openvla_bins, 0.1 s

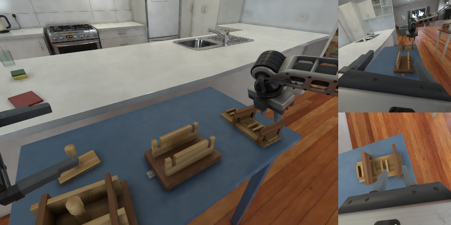R 336 6 546, 45 56 69, 48 50 -72, 40. L -193 37 279, 72 -34 60, 62 71 -35, 110. Base. Camera 445, 0 -82 -57

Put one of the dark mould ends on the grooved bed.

134 130 130 128 129 128 92 128 128 128 128 128 128 255 128 128 128
